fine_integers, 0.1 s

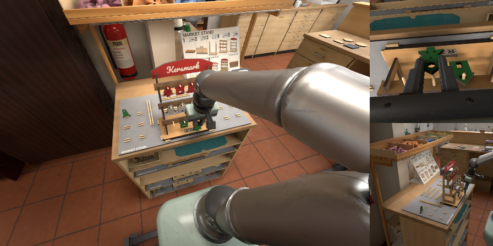R 344 -25 112, 19 -1 -98, 0 100 -1, 20. Base. Camera 6 129 550, 62 -18 -76, -28 -96 0
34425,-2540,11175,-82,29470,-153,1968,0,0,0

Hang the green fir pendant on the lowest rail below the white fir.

34546,2712,10915,-64,29374,-61,0,1,13,0
